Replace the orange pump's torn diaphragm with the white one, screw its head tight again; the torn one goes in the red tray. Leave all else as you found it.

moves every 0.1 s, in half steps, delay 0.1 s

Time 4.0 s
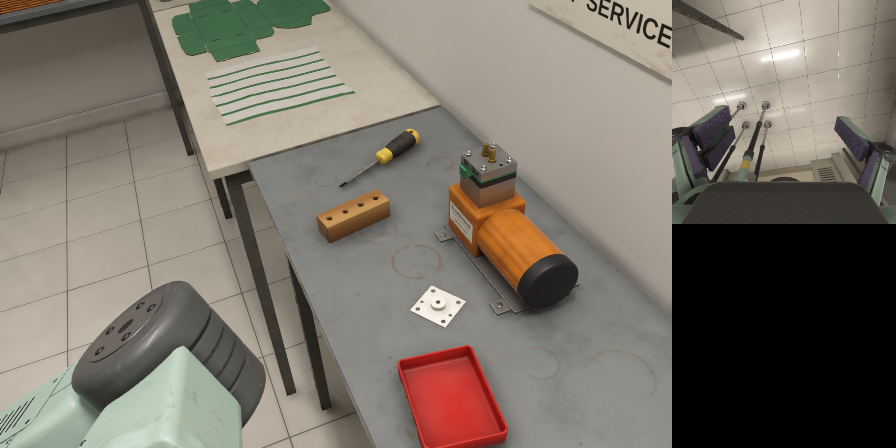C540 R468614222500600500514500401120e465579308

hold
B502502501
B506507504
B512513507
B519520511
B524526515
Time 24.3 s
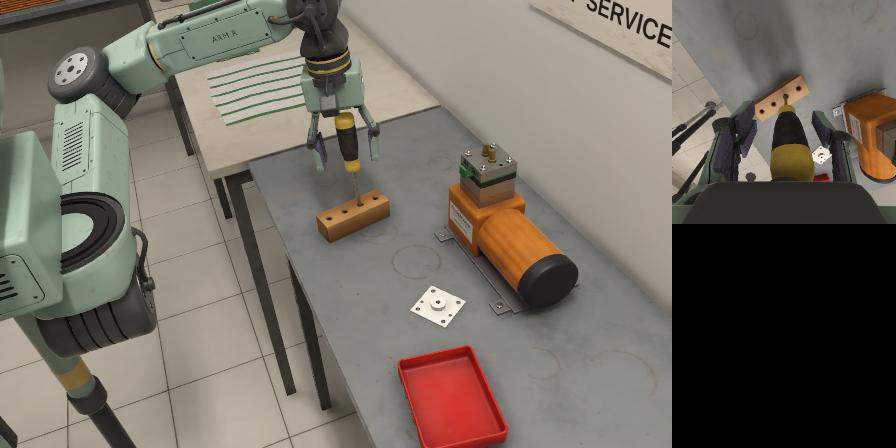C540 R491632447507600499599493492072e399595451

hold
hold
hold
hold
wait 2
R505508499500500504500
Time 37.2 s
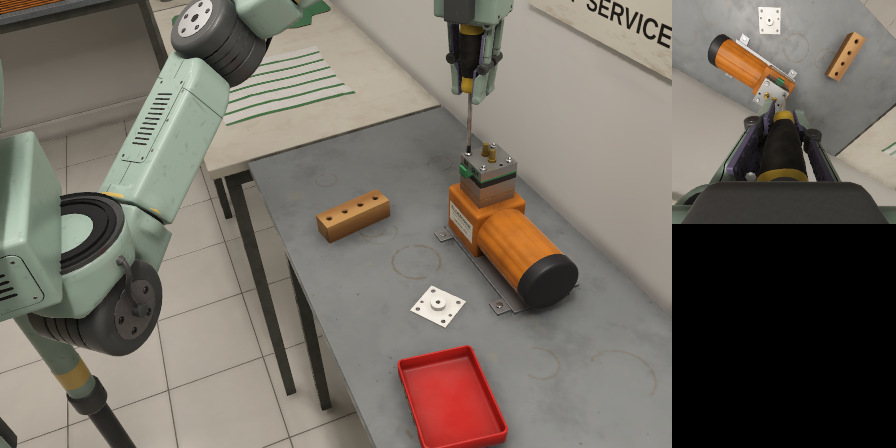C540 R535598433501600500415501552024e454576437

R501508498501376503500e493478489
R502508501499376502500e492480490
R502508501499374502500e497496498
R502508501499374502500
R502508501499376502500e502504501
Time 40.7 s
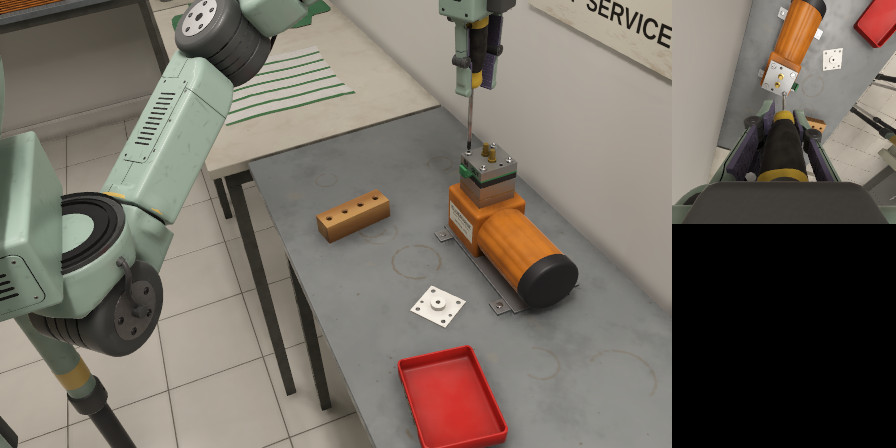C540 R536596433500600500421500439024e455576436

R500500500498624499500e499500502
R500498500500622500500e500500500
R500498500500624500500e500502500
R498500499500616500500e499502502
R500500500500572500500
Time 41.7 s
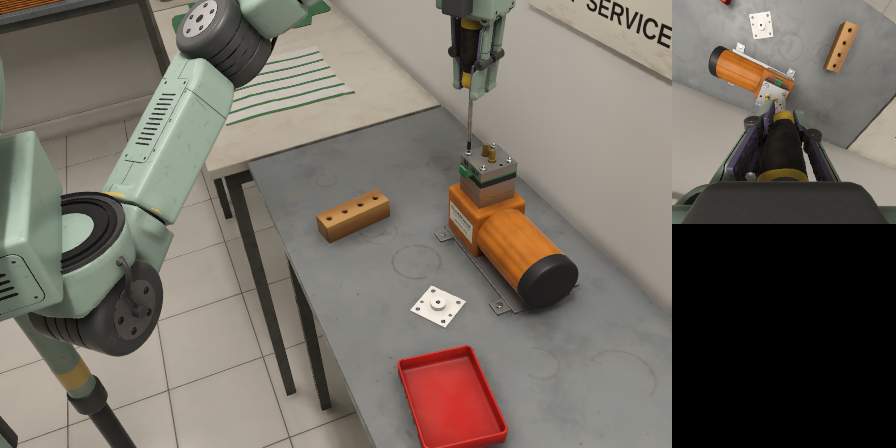C540 R535596432500600500430500571024e455577437

R498518499500518500500
R499514502500492500500e490502505
R500510500497454501500e491492499
R502508501499416502500e491486495
R503508499499392502500e492482493
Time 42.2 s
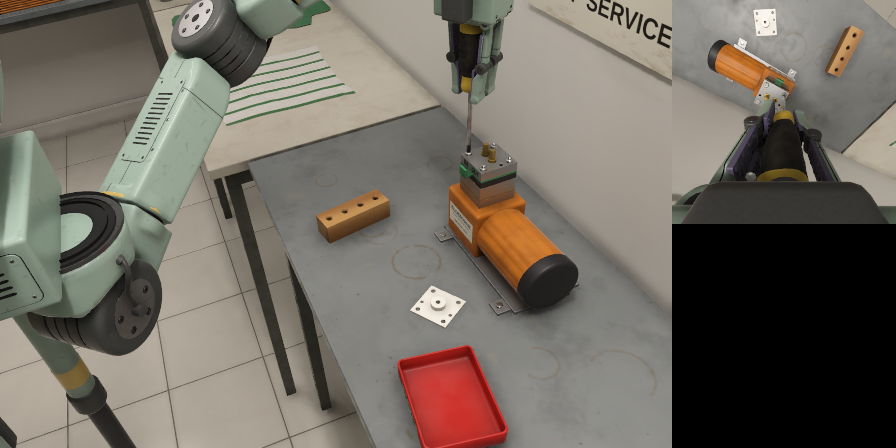C540 R535598433501600500420501561024e454577437

R502508501499378502500e492480490
R500508500499376502500e492480490
R502508501499376502500e492480490
R503508499499376502500e499494497
R503508499501376503500
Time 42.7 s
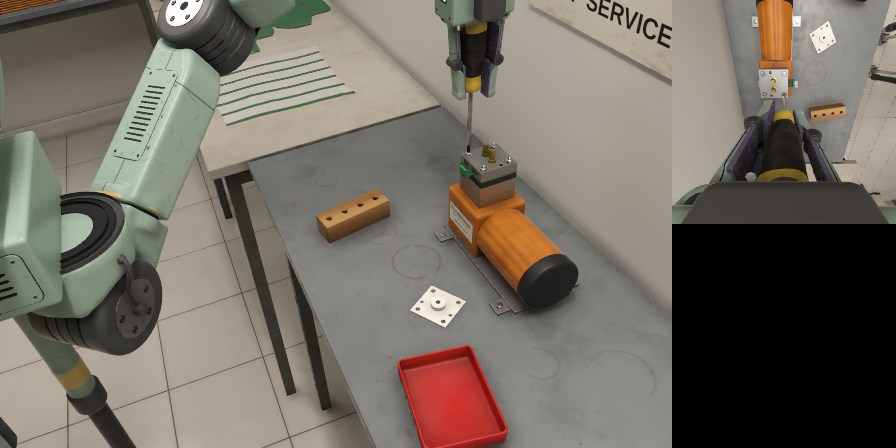C540 R535598433500600500410500456024e452571435

R502508501499378502500e502504501
R500508500500378500500e498504503
R500508500500376500500e500506504
R502508501499376502500e502504501
R501508503499376502500e500502500
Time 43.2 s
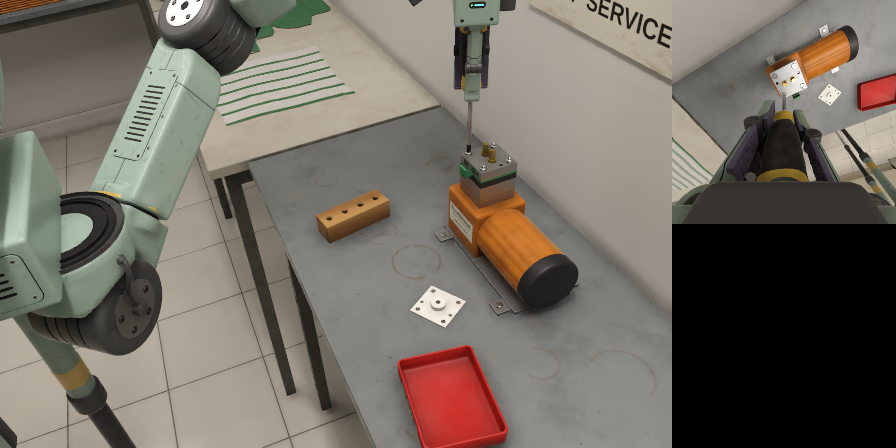C540 R535598433500600501499501400024e452571434

R500508500499374502500e501504503
R500508500500376500500
R500508500499378502500e501504503
R500508500499376502500e499502502
R500508500499376502500e500508504
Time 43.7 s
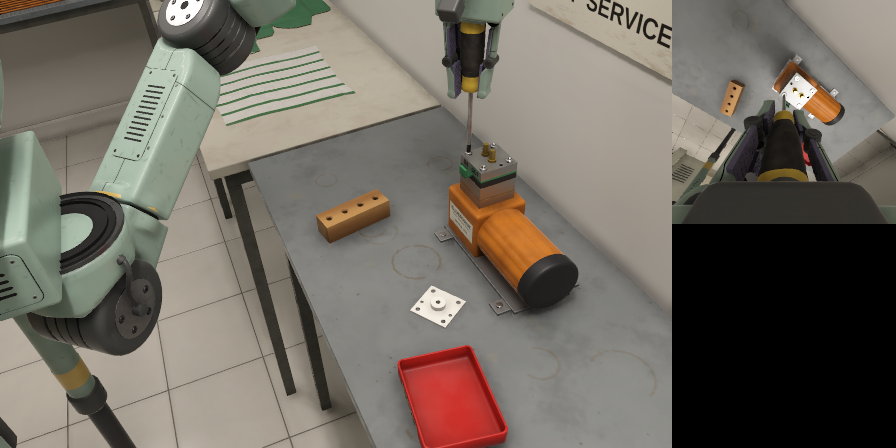C540 R535598433500600500590500456024e452571434

R500508500499374502500
R500508500499374502500e498506503
R500506500499384502500e499502502
R500498500500438500500
R500488500500500500500
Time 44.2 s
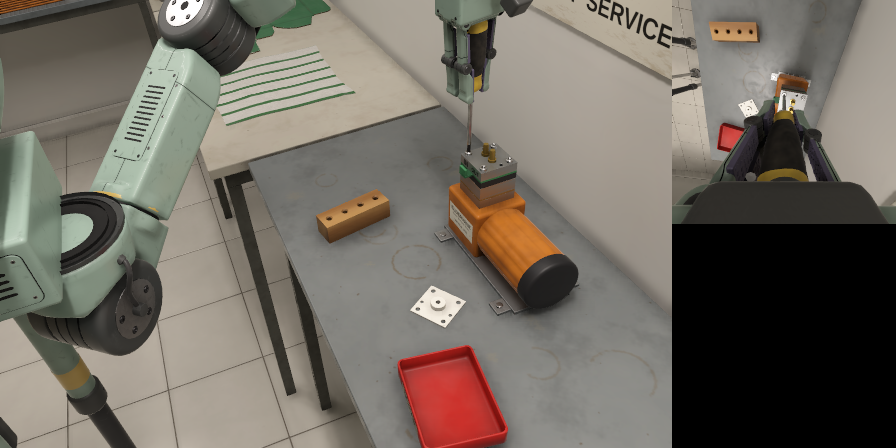C540 R535598433500600499583500555024e452571434

R500486500500560500500
R500492500500600500500
R502500501500618500500e512520507
R502502501499622502500
R500500500500622500500e510512503
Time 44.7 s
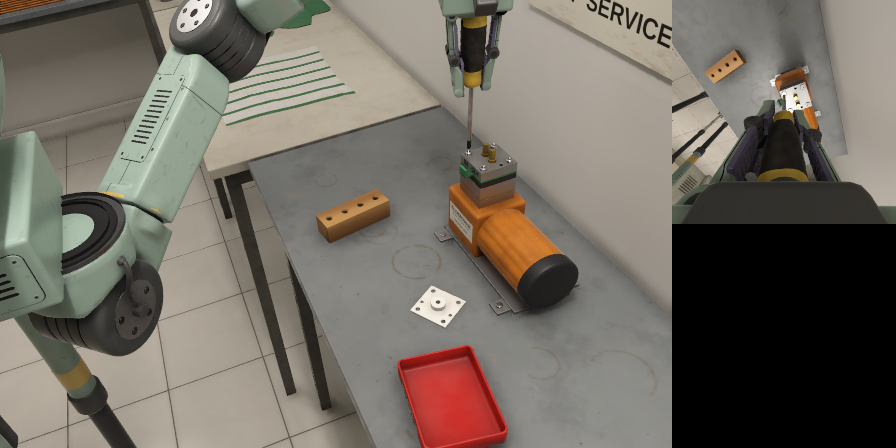C540 R535596433500600499599500486024e454574435

R500500500500622500500e502502501
R500498500500622500500e500498500
R501498498500624500500e501498498
R501500498500620500500e500500500
R500500500500624500500e500500500
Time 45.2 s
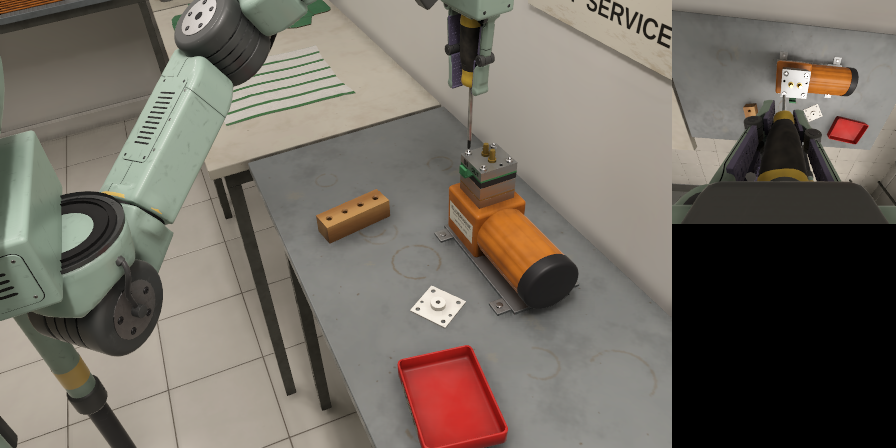C540 R536596433499600500530500405024e455575436

R498500499498622499500e499500502
R498500499498622499500e499500502
R501500498500622500500e500500500
R500500500500620500500e500500500
R500500500500624500500e500502500
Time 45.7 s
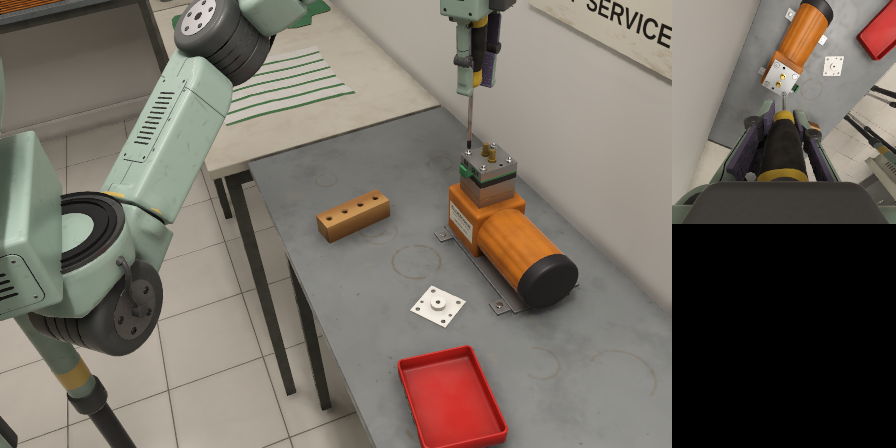C540 R536596433500600500428500430024e455575436

R498500499500624500500e499502502
R498500499500624500500e499500502
R500500500500624500500e499500502
R500500500498624499500e499502502
R500500500498618499500e499502502
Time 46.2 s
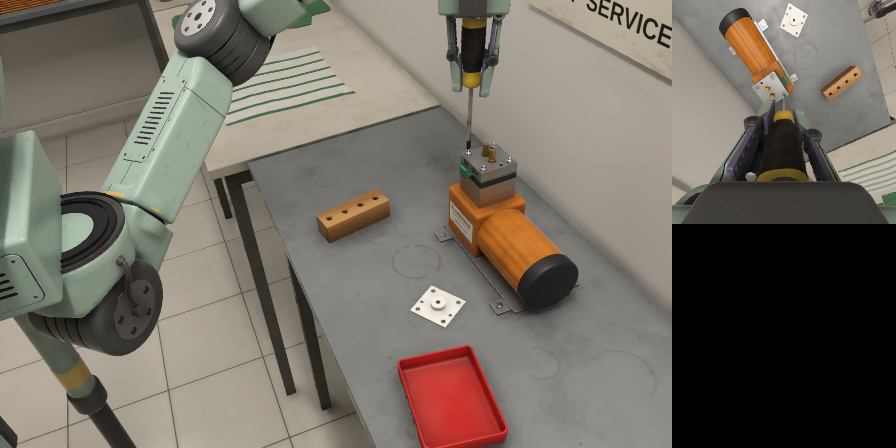C540 R535596433500600500406500534024e455576436

R499510502500586500500
R500518500500546500500
R500516500500498500500e495504504
R500510500500454500500e491492499
R500508500499414502500e491486495
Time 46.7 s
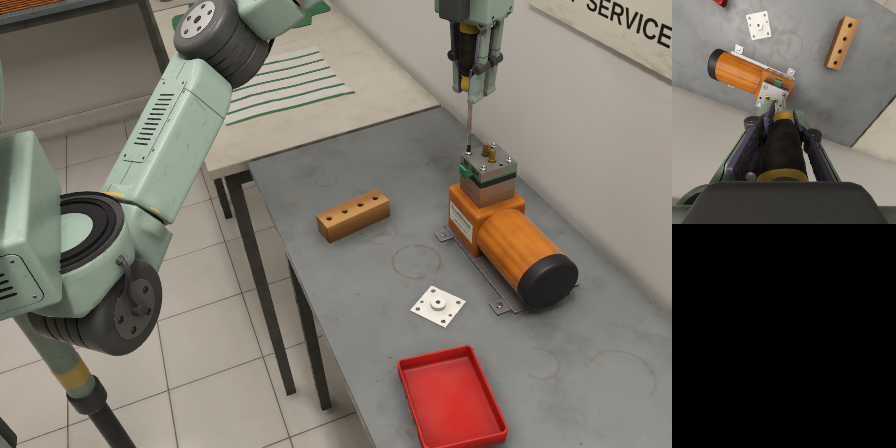C540 R535598433501600500429501571024e454577438

R503508499499390502500e492484493
R503508499499378502500e494480491
R502508501499376502500e492480490
R502508501499372502500e492480490
R502508501499376502500e499496497
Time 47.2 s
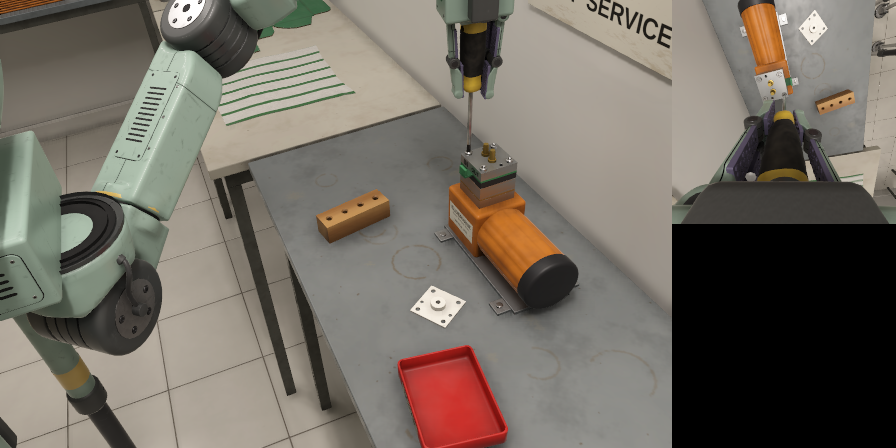C540 R535598433501600500402501479024e452572435

R502508501499374502500
R502508501499374502500e503506502
R500508500499374502500e502502501
R500508500500374500500e501504503
R500508500499374502500e501502503
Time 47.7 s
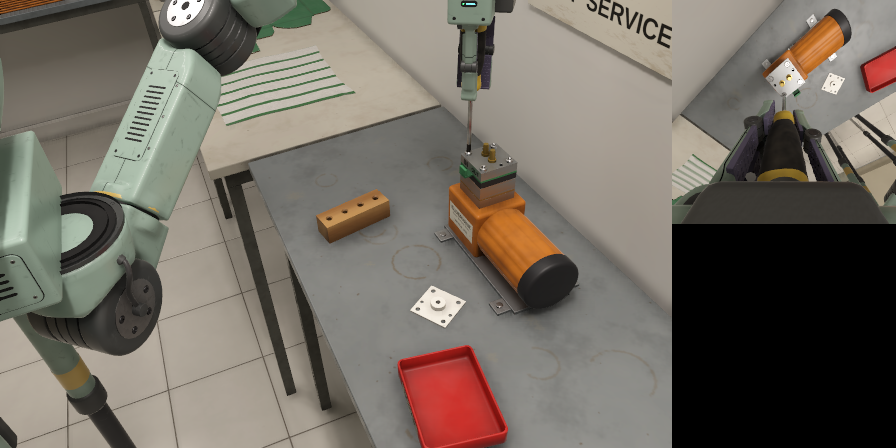C540 R535598433500600500477500403024e452571434

R502508501499374502500e502500501
R502508501499374502500e502504501
R500508500499374502500
R500508500499374502500e501504503
R500508500499374502500e499500502
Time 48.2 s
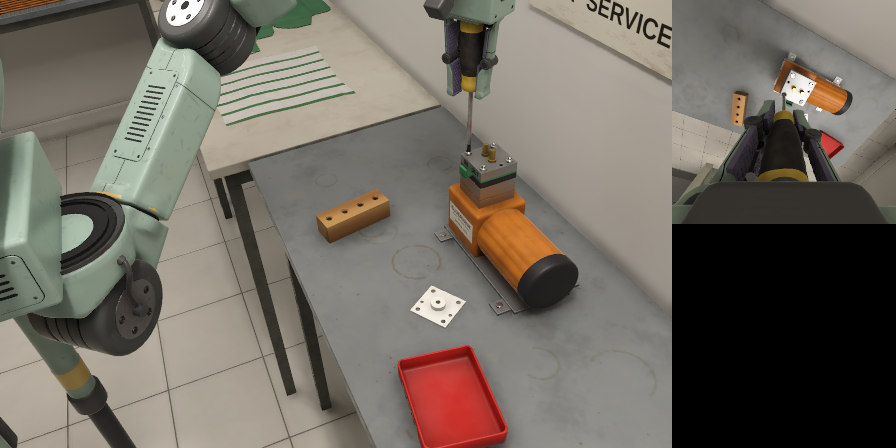C540 R535598433500600500578500437024e452570434

R500508500499374502500e501508505
R500508500499374502500
R500508500499376502500e498504503
R500508500500382500500e496502502
R500508500500426500500
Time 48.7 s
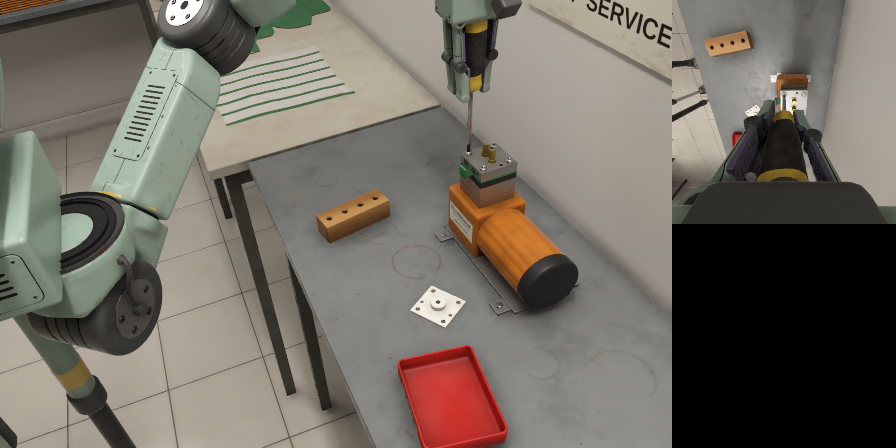C540 R535597433500600499591500542024e452571434

R500508500499468502500
hold
hold
R500506500499502502500
R500498500499512502500
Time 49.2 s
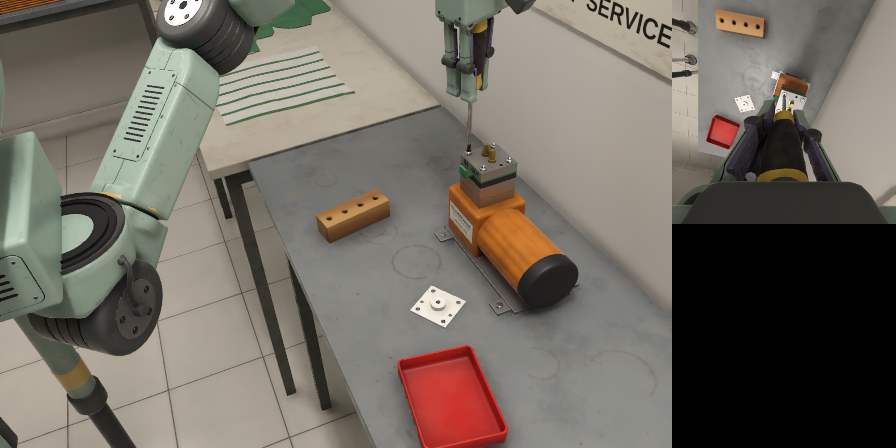C540 R535597433500600499579500561024e452570434

R500488500499530502500
R500486500500566500500
R500492500500600500500e510514506
R502500501500616500500e510516506
R502502501500620500500
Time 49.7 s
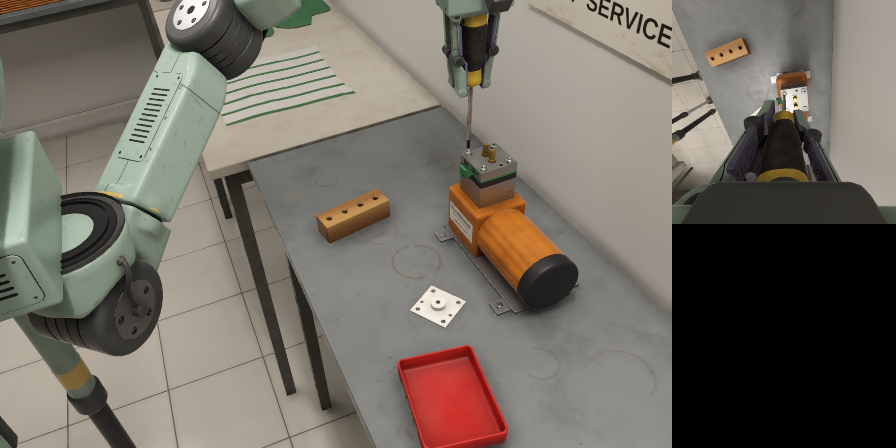C540 R535596433499600499600501508024e454573435

R501500498498620499500e509514505
R501500498500622500500e504502500
R500498500500622500500e501498498
R500500500500624500500e501498498
R500500500500624500500e500500500
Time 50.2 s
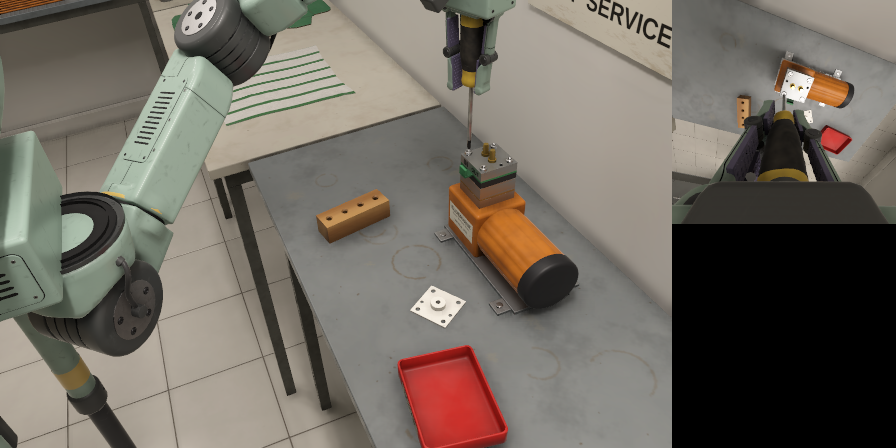C540 R536596433499600500551500414024e455575436

R500500500500622500500e500500500
R501498498500624500500e500500500
R501500498500620500500e500500500
R498500499498624499500e499500502
R498500499498624499500e496502502
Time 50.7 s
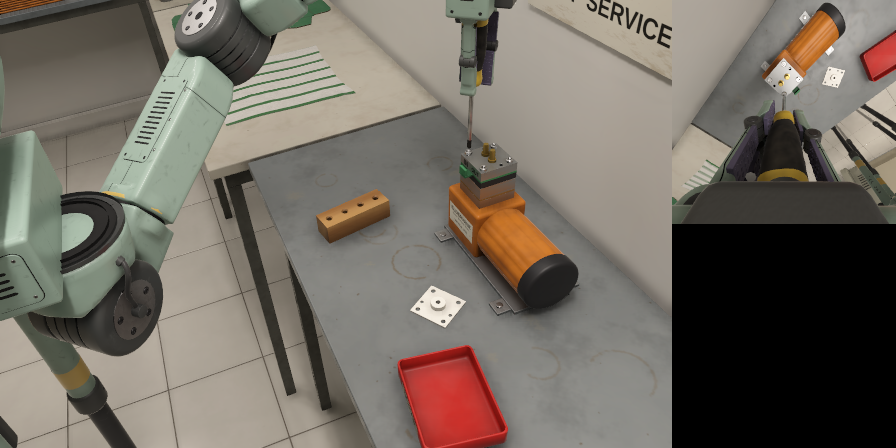C540 R536596433499600500445500416024e455575436

R500498500500624500500e499502502
R500500500500624500500e500500500
R500500500500620500500e497500501
R497500501500622500500e499502502
R497498501500624500500e499502502
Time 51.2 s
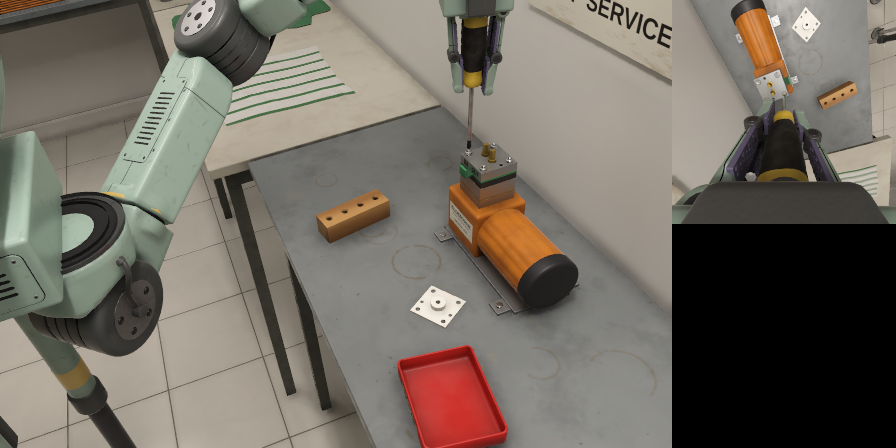C540 R536596433500600500401500512024e455576436

R500502500500618500500e499502502
R500510500498588499500
R500518500500544500500
R500514500500496500500e495504504
R500508500499454502500e495492497
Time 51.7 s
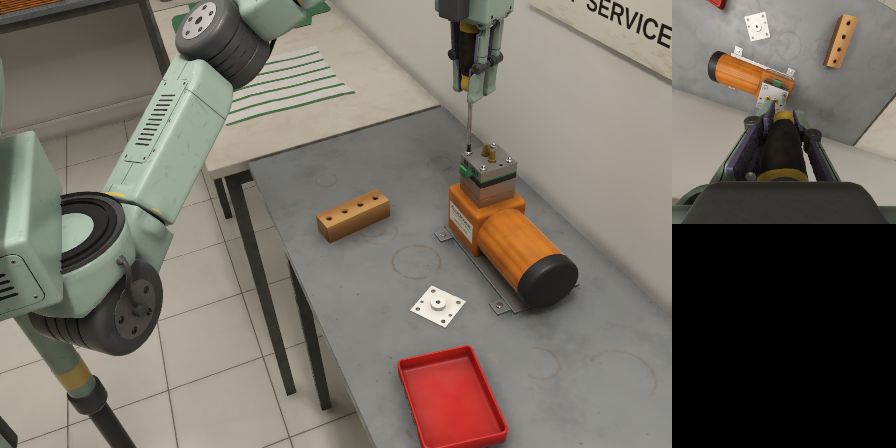C540 R535597432501600500435500576024e455578438

R502508501499414502500e493486496
R502508501499390502500e492482493
R503508499499380502500e492480490
R501508498499378502500e492480490
R502508501499376502500e492480490
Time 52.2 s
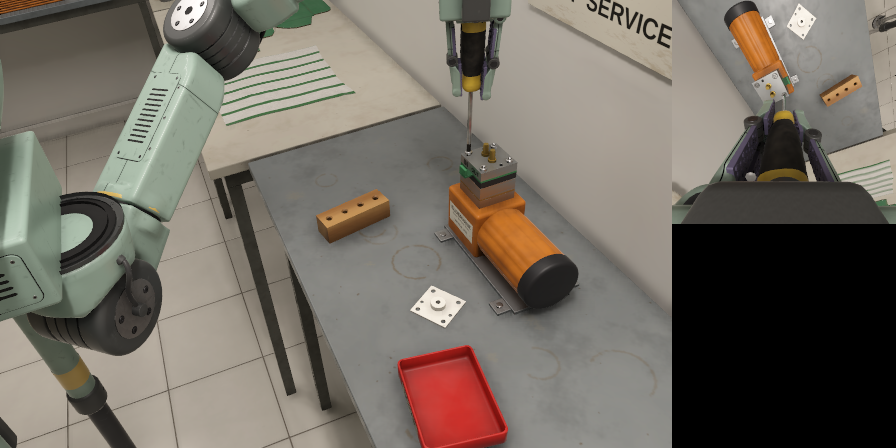C540 R535597433500600500400500501024e453573436

R502508501499372502500e499494497
R502508501499374502500e501500498
R500508500501374503500e503508502
R500508500500374500500
R502508501499376502500e501504503
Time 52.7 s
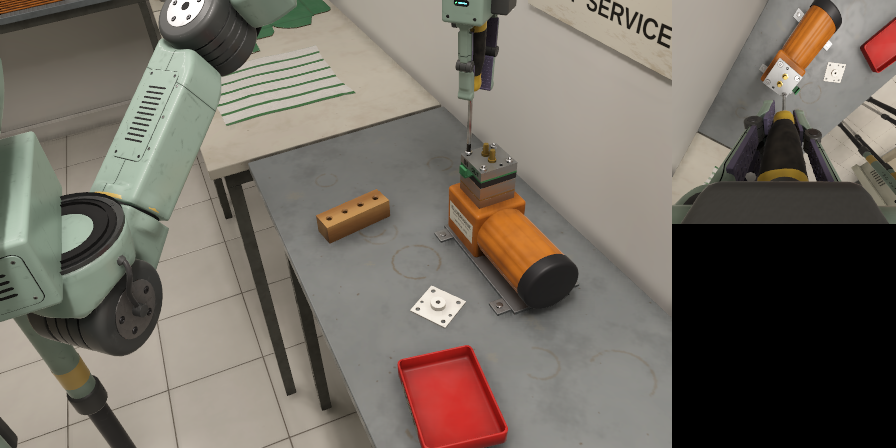C540 R535597433500600500456500410024e452571434

R502508501499374502500e502502501
R502508501499374502500
R500508500499374502500e499504502
R500508500499374502500
R500508500499376502500e500506504
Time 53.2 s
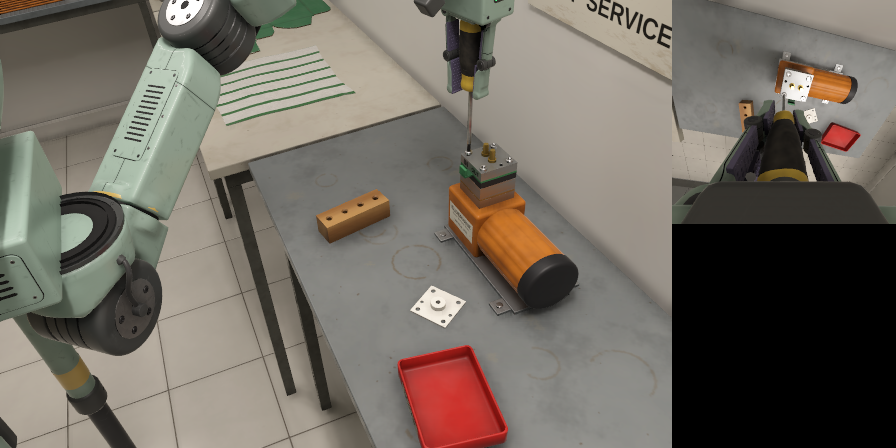C540 R535597433500600500562500422024e452570434

R500508500499376502500e498502503
R500508500499374502500e501508505
R500508500499374502500
R500508500499374502500e498506503
R500506500500384500500e498504503
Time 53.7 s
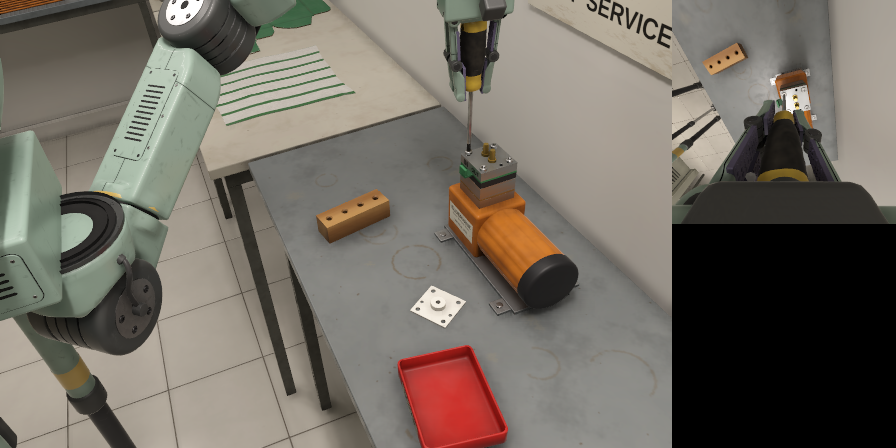C540 R535597433500600499598500521024e452570434

R500498500
R500488500499498502500
R500486500500560500500
R500492500500600500500e511514505
R502500501500620500500e512518507
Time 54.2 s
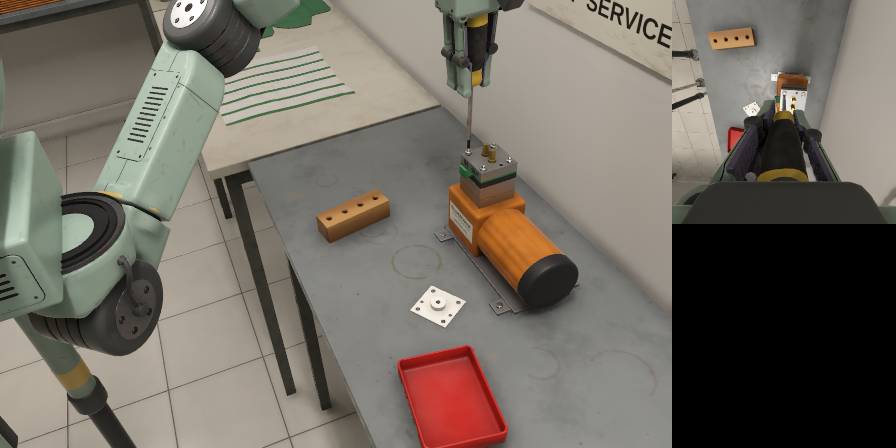C540 R535595433500600499595500531024e453571434

R502500501500624500500
R501500498500624500500e510512503
R500500500500622500500e503502499
R500500500500622500500e501498498
R500500500500622500500e501498498
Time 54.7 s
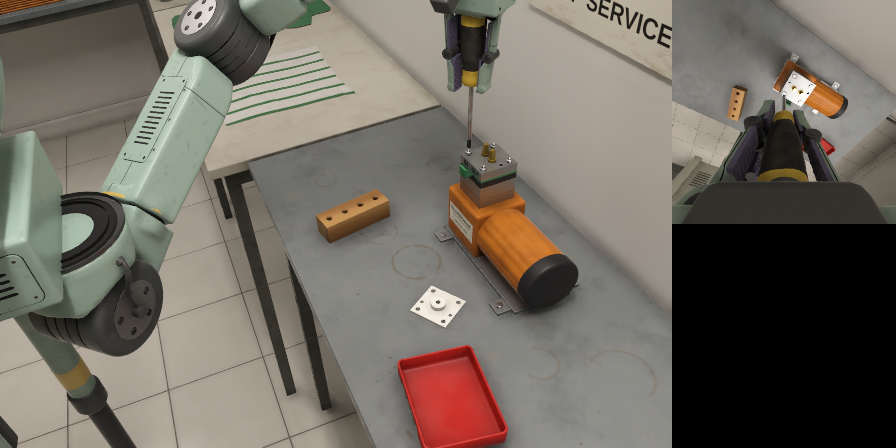C540 R536596433499600500570500428024e455575436

R501500498500624500500e501498498
R501498498500624500500e500500500
R500498500500620500500e500500500
R498500499500622500500e499500502
R498500499499624502500e497502501
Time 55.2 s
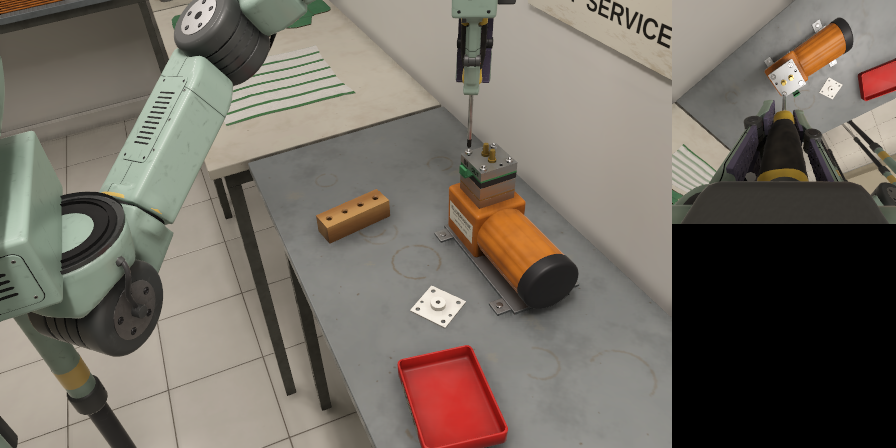C540 R536596433500600500465500406024e455575436

R500500500500622500500e500500500
R500500500498624499500e499502502
R500500500498624499500e499502502
R498500499500622500500e499500502
R498500499500624500500e499500502
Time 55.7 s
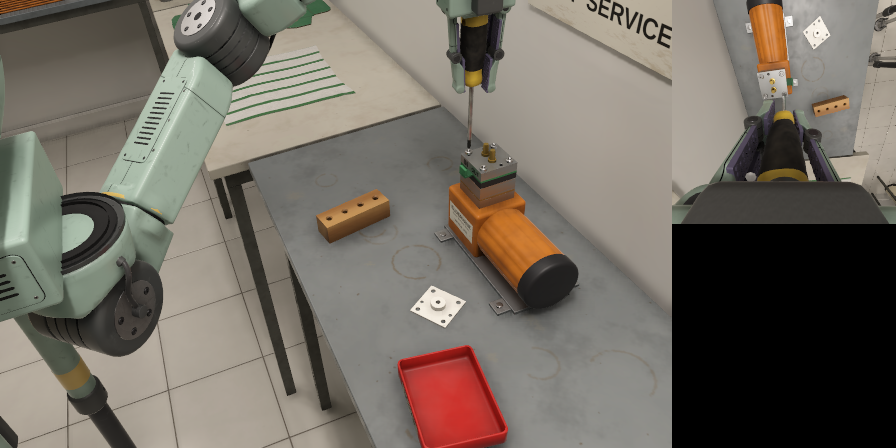C540 R536596433500600500400500490024e455575436

R500498500500624500500e497500501
R499500502500614500500e499502502
R500500500500572500500
R500500500500528500500
hold
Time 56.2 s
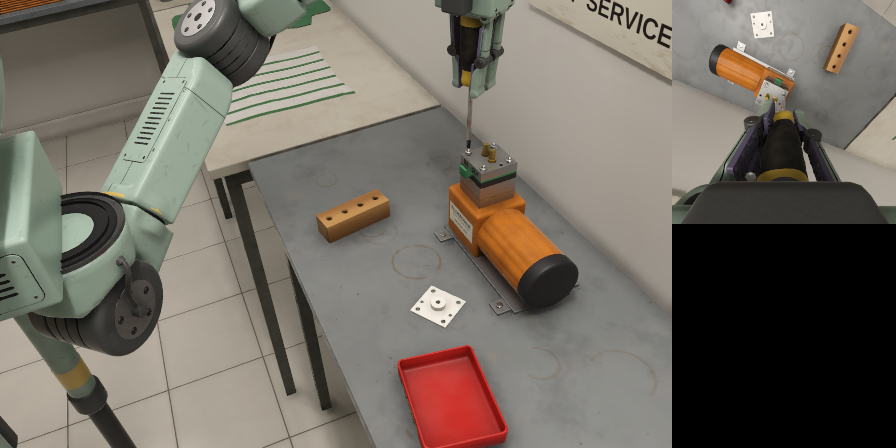C540 R535596433500600500429500571024e455576436

R500500500500500500500
R500500500500502500500
R500510500500514500500
R500518500500520500500
R500514500500492500500e492502505
R500510500500452500500e491492499
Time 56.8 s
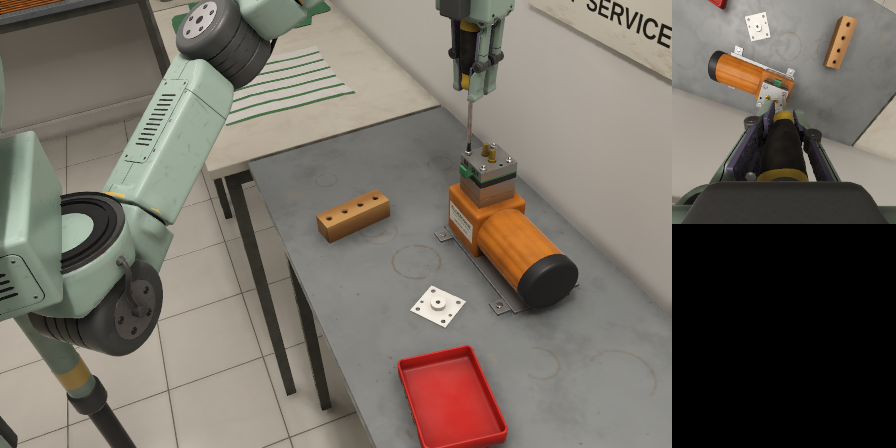C540 R535597432500600500436500577024e455577437

R502508501499414502500e491486495
R502508501499390502500e491482492
R502508501499380502500e489480491
R500508500500378500500e489478491
R502508501499376502500
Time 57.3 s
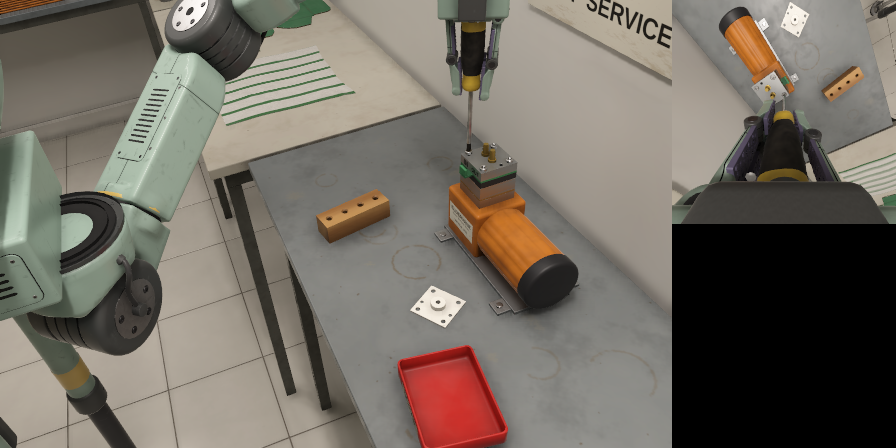C540 R535597433501600500401501512024e453573436

R502508501499374502500e501498498
R503508499501376503500e502498497
R500508500501376503500e502504501
R500508500500376500500
R502508501499378502500e499506502
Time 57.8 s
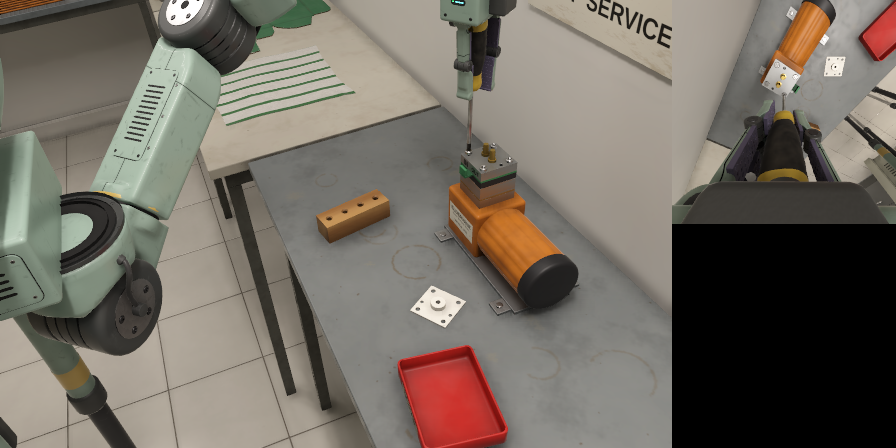C540 R536597433500600501447500415024e452571434

R502508501499378502500e502504501
R502508501499376502500
R500508500500376500500e498504503
R500508500500376500500e500506504
R501508503499374502500e500508504
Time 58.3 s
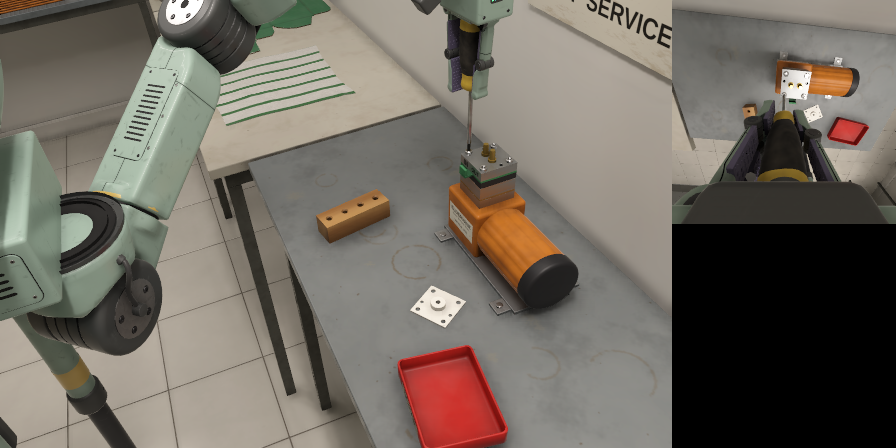C540 R535597433500600500552500415024e452570434

R501508503499376502500
R500508500500376500500e498504503
R500508500500378500500
R500508500500378500500e499506506
R500508500499384502500
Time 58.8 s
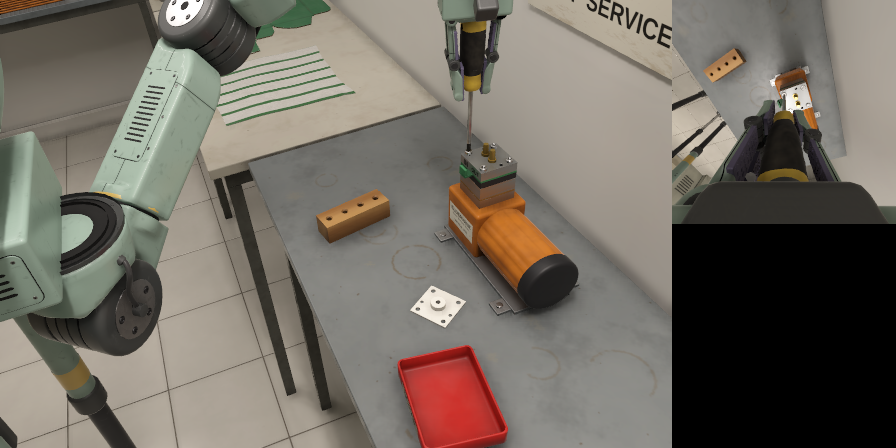C540 R535597433500600500599500510024e452570434

R500508500499424502500
hold
R500508500500494500500
hold
hold
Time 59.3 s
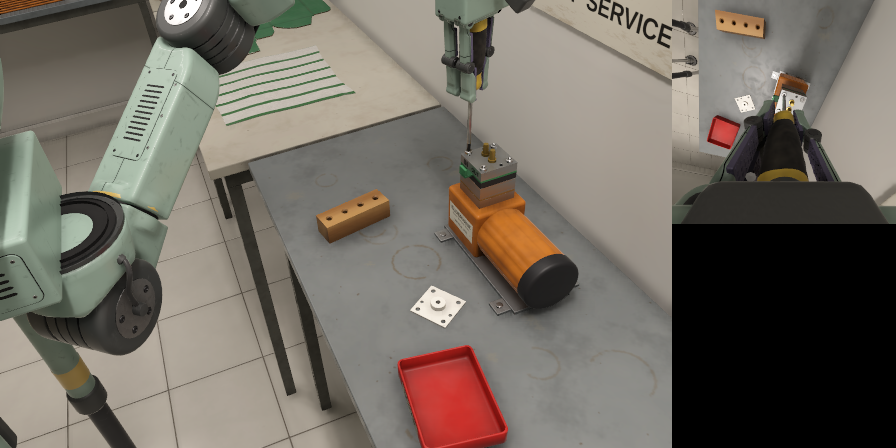C540 R535597433500600499579500561024e451570434

R502496501
R502488501499508502500
R502484501500548500500
R502490501500590500500e513512501
R506498501500610500500e517516503
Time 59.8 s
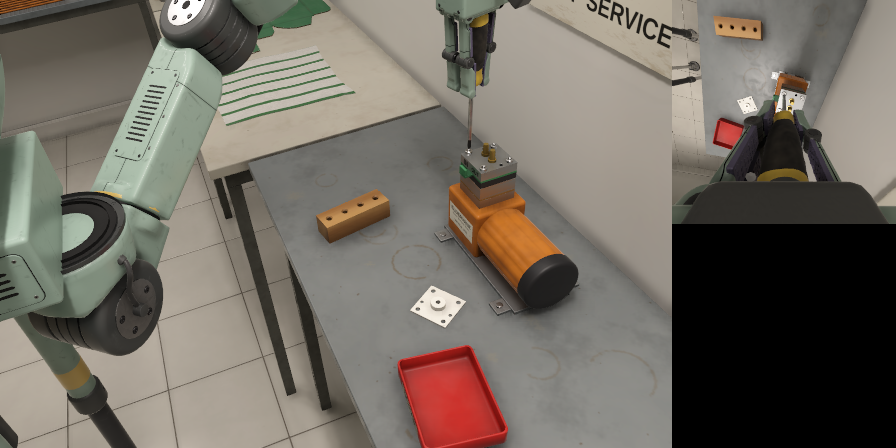C540 R535595433500600499587500549024e453571434

R509500501500614500500
R510500503500618500500e519516500
R510500503500616500500e515506495
R510500503500618500500e511500493
R511500505500618500500e511498493
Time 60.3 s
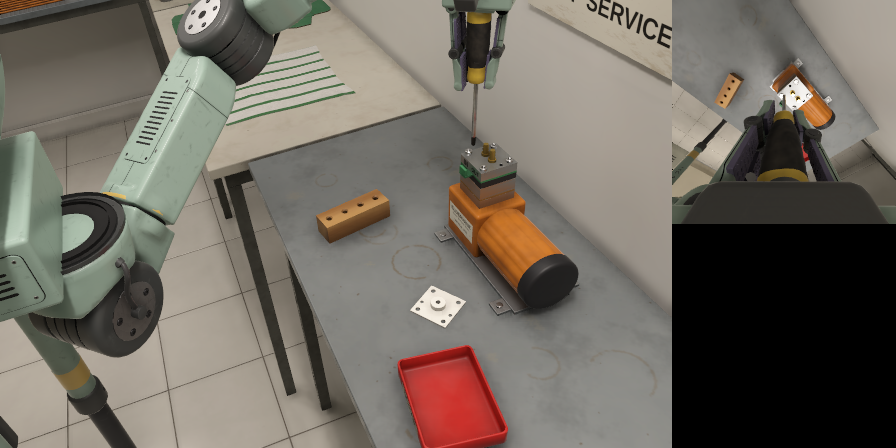C540 R537595433499600499587500450024e457574434

R512500503500616500500e511500493
R511498502500618500500e509498494
R508500502500616500500e508500495
R510500503498616499500e508500495
R510500503498618499500e508502495
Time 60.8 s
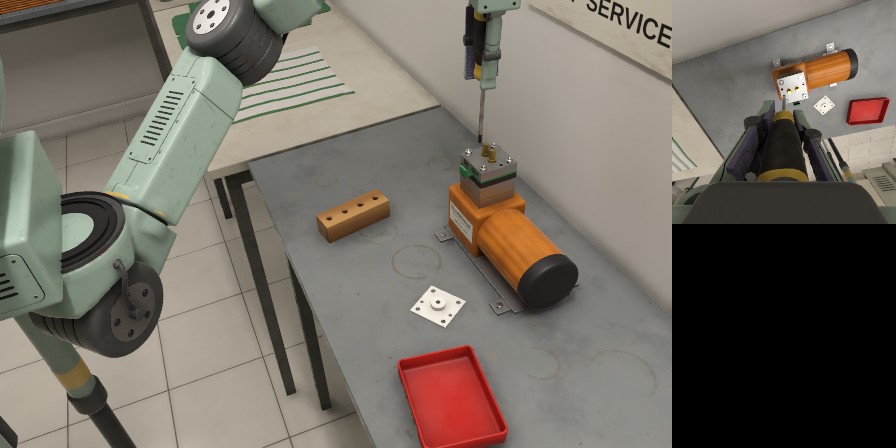C540 R540595434499600500497500400024e460574432

R511500502501616498500e508500495
R511500502501618498500e508500495
R510498503500618500500e509500494
R510498503500618500500e510500495
R510500503500618500500e509502494
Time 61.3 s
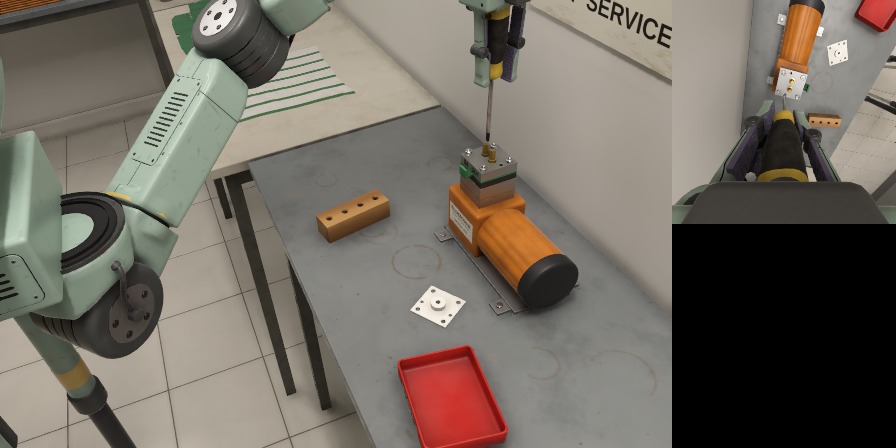C540 R543595435500600500411500454024e462574431

R510500503500618500500e509502494
R507500504500616500500e508502495
R505506503500616500500e503506502
R502514501500608500500
R501520498498568499500
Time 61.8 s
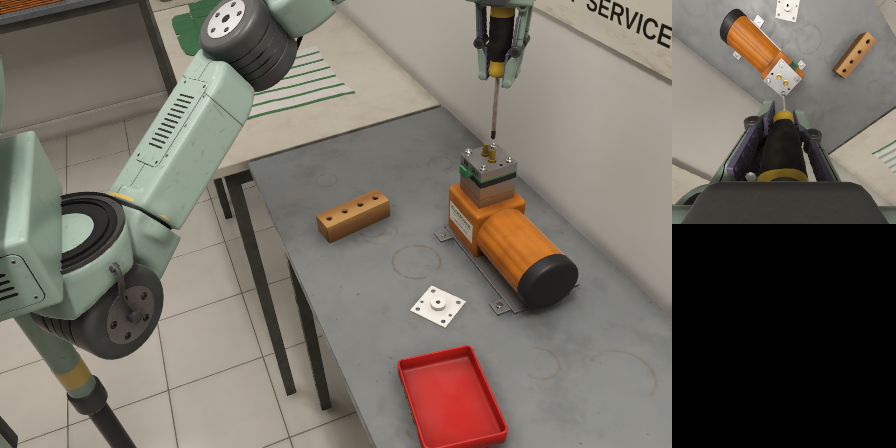C540 R545596436500600500418500557024e465575430

R500520500498522499500e492508509
R500512500500478500500e493498503
R502510501499446502500e497498501
R502510501499414502500e499494497
R502510501499390502500e496492495
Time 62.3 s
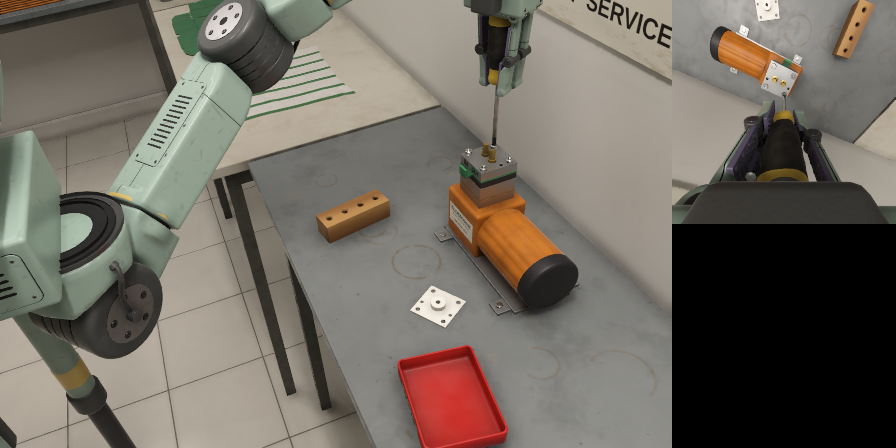C540 R545598436501600500425501566024e464576432

R502510501499380502500e495492497
R502510501499378502500e497490498
R502510501499376502500e496490495
R502508501499374502500e497488493
R502508501499372502500e497488493
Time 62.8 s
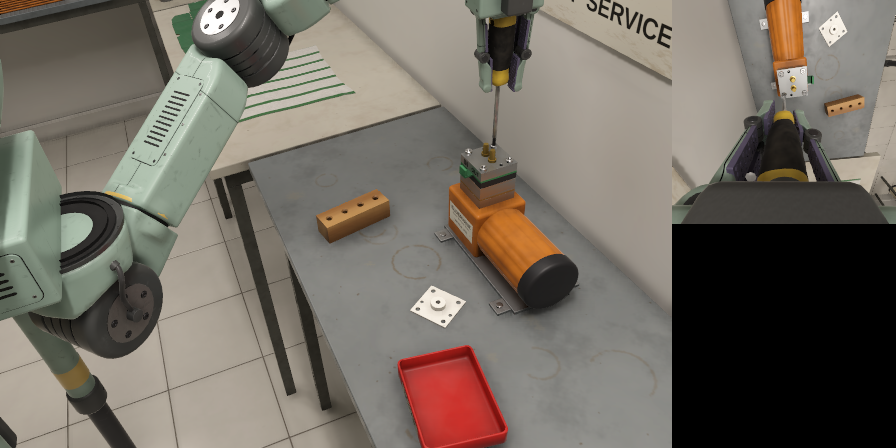C540 R545598436501600500405501469024e462573430

R500508500501372503500e497488493
R500508500501374503500e498488492
R502508501499378502500e501502498
R502508501499376502500
R500508500499376502500
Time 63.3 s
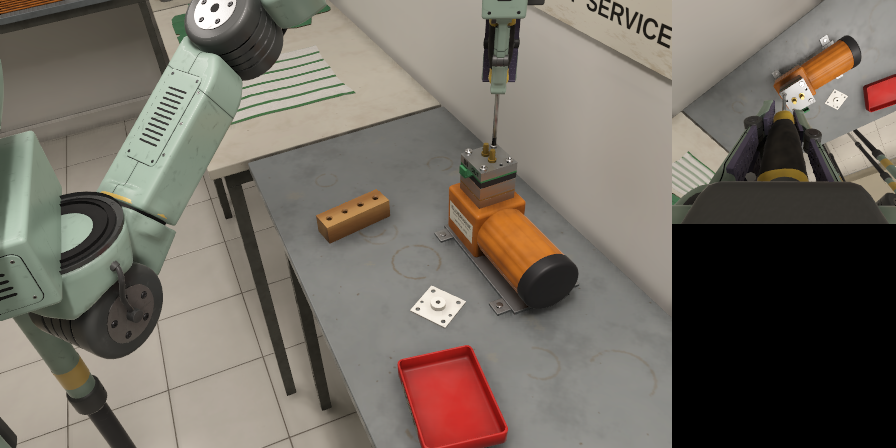C540 R545598436500600500489500401024e462571428

R500508500500376500500
R500508500499376502500
R500508500499374502500e502506504
R500508500499378502500e502512508
R500508500499376502500e498504503
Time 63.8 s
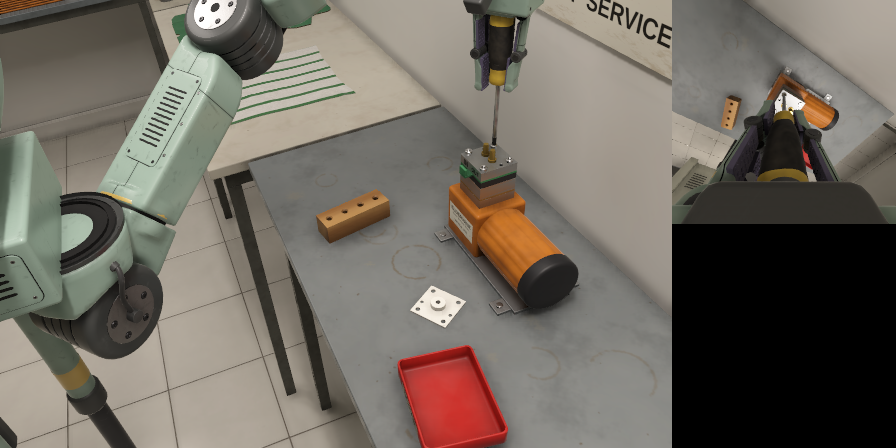C540 R545598436500600500585500447024e462570428

R500508500497376501500e500506504
R500508500499374502500
R500506500499386502500
R500498500499436502500
R500488500500502500500
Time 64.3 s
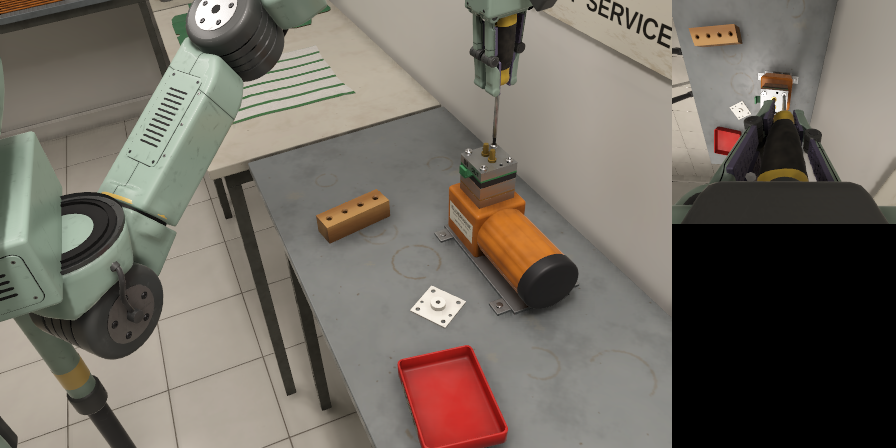C540 R545598436500600499586500551024e462570428

R500486500500560500500
R500492500500600500500e506506501
R500500500500620500500e507508504
R500500500500622500500
R500500500500622500500e507514504
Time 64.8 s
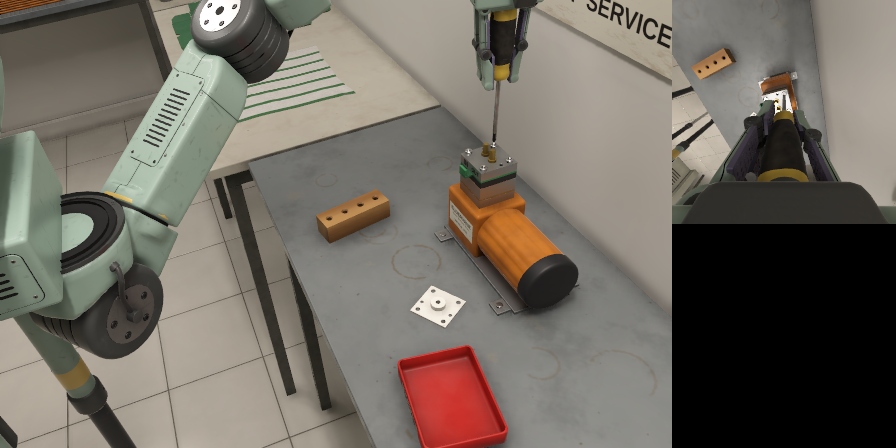C540 R545596436500600500600500497024e463572428

R500500500499622502500
R501500498499622502500e509510501
R501500498500620500500
R500500500500622500500e501506503
R500500500498624499500e499502502
